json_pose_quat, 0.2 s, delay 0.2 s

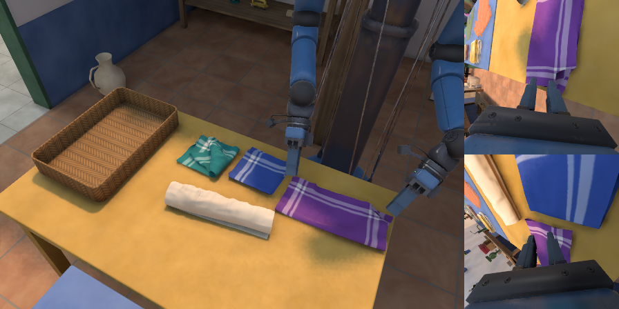R 445 -83 58, 66 23 -71, -73 -1 -68, 24. L 437 199 60, 64 -34 -69, -73 0 -68, 23. Base. Camera 1108 68 810, -61 -32 -72, -48 88 2
{"right": {"position": [0.445, -0.083, 0.058], "rotation": [0.333, -0.686, 0.621, -0.182], "gripper": 0.024}, "left": {"position": [0.437, 0.199, 0.060], "rotation": [0.140, -0.604, 0.693, -0.368], "gripper": 0.023}, "base": [0.000, 0.000, 0.000]}

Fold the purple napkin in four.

{"right": {"position": [0.456, -0.075, 0.061], "rotation": [0.303, -0.756, 0.557, -0.165], "gripper": 0.029}, "left": {"position": [0.434, 0.189, 0.062], "rotation": [0.142, -0.541, 0.761, -0.329], "gripper": 0.029}, "base": [-0.001, 0.000, 0.000]}
